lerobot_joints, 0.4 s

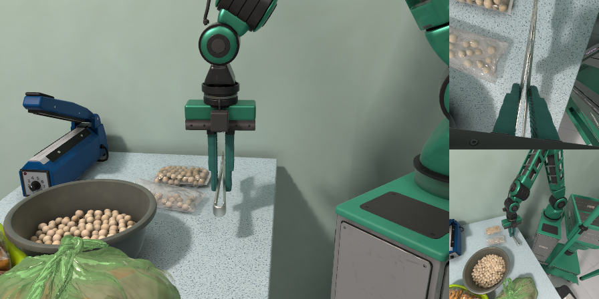R joints -29 25 31 124 16 33 89, 547 309 71, 0 0 -100, -65 -76 0, 16. Camera -93 787 439, 75 -57 -35, -61 -79 -1
{"j1.pos": -28.5, "j2.pos": 25.0, "j3.pos": 31.5, "j4.pos": 124.3, "j5.pos": 15.9, "j6.pos": 32.6, "j7.pos": 89.4, "grip.pos": 12}

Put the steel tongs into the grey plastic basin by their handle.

{"j1.pos": -27.1, "j2.pos": 19.3, "j3.pos": 32.5, "j4.pos": 121.9, "j5.pos": 14.2, "j6.pos": 40.6, "j7.pos": 89.3, "grip.pos": 7}
